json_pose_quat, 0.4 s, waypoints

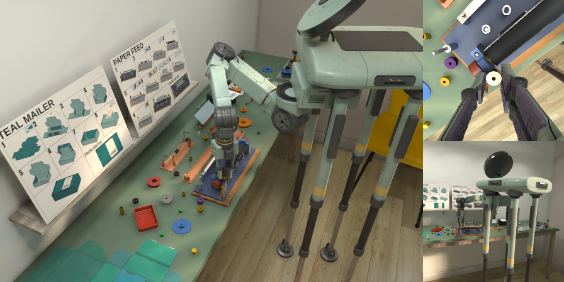R 476 161 891, 0 0 -100, -90 -43 0, 22. Base. Camera 499 1197 1826, 2 -80 -61, -100 -2 0
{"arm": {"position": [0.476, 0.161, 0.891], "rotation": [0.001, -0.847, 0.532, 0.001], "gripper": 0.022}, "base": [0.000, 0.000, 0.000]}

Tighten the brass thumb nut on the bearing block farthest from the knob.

{"arm": {"position": [0.476, 0.161, 0.890], "rotation": [0.001, -0.904, 0.428, 0.001], "gripper": 0.037}}
